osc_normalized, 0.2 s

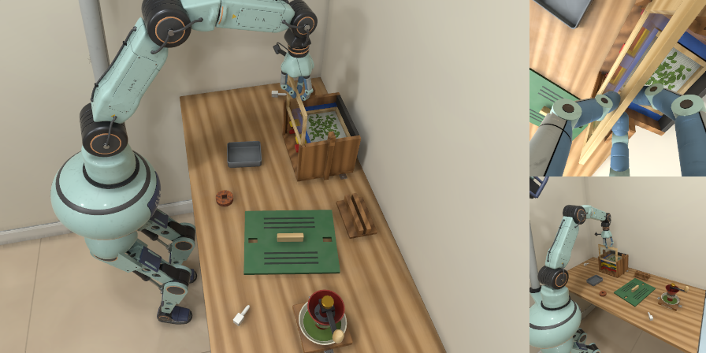R 515 176 292, 1 -1 -100, 98 20 1, 15, tips 0 -5 146, 17 13 146, -16 13 146. Base. Camera 436 -863 1164, -1 63 -77, 100 1 -1

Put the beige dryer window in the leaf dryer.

[-0.002, 0.001, -0.219, 0.000, 0.000, 0.000, 0.83, 0.000, 0.000, 0.000, 0.000, 0.000, 0.000, 0.000, 0.000, 0.000, 0.000, 0.000, 0.000]
